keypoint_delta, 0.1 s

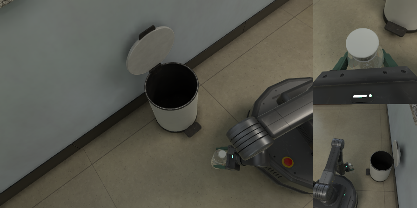R 142 1182 222, -69 71 17, 24 0 97, 79. Camera 1332, -13 90 41, 99 14 0

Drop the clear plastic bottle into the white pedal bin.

R500500500502500504500500495
